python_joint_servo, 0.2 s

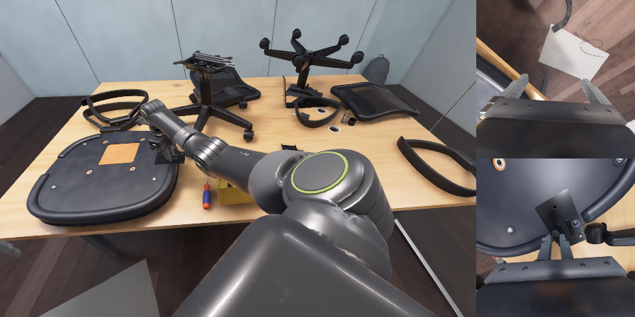R joints 54 18 43 17 -98 156, 686 -309 111, 0 0 -100, 40 -91 0, 16. L joints 49 11 69 14 -116 8, 642 234 163, 0 0 -100, 0 100 0, 110. Torso joints 721. Camera 111 -62 683, 44 -53 -73, -76 -65 0
right.servo_j([0.947, 0.312, 0.757, 0.291, -1.704, 2.715])
right.gripper.move(0.016)
left.servo_j([0.851, 0.199, 1.201, 0.239, -2.027, 0.147])
left.gripper.move(0.110)
torso.move(0.721)

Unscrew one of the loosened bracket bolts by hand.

right.servo_j([0.947, 0.310, 0.752, 0.291, -1.699, 2.714])
left.servo_j([0.849, 0.198, 1.198, 0.238, -2.024, 0.146])
